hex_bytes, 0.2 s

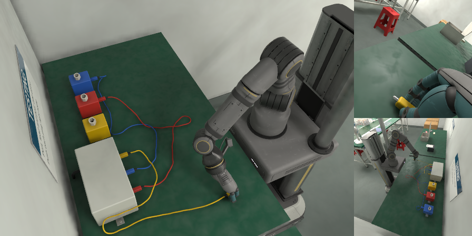R 161 926 453, 16 98 8, 45 0 -89, 8, tips 13 30 104, 18 50 105, 3 51 105. Base. Camera 940, -1 77 64, 100 1 0

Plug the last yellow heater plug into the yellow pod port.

800800800800800800FFF800800800800800800800800800800800800
